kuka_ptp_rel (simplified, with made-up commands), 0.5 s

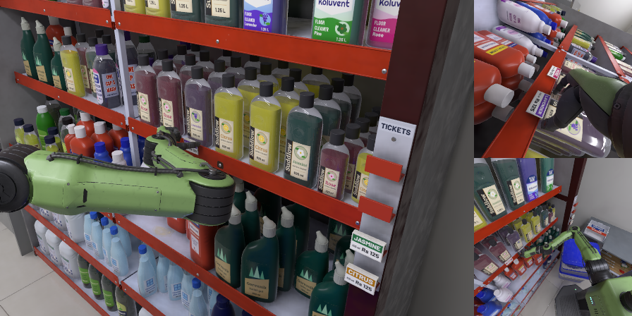R joints -11 80 124 -40 0, 544 -425 32, 70 -67 -26, 69 72 -1, 44, tips 15 6 125, 15 87 126, 7 44 64, -10 43 57. Torso joints 704. Base. Camera -541 -531 534, 89 -4 -46, -4 -100 0

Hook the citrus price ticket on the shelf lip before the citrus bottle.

PTP_REL {A1 -1.66, A2 2.91, A3 6.90, A4 -8.86, A5 3.31}
GRIP(44.5)
SET_middle({middle_x 0.0, middle_y -0.3, middle_z 5.1})
SET_ring({ring_x 0.1, ring_y -1.0, ring_z 5.3})
